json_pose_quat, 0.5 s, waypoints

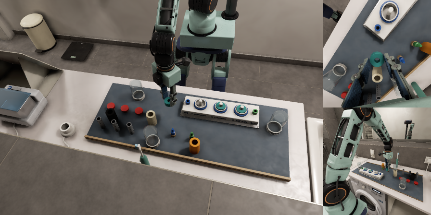R 506 -83 139, 1 -1 -100, 64 77 0, 39. Base. Camera 1085 81 914, -55 -19 -81, -20 97 -9
{"arm": {"position": [0.506, -0.083, 0.139], "rotation": [0.007, 0.338, 0.941, -0.001], "gripper": 0.039}, "base": [0.000, 0.000, 0.000]}

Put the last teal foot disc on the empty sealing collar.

{"arm": {"position": [0.469, 0.027, 0.136], "rotation": [0.003, 0.338, 0.941, 0.001], "gripper": 0.034}}
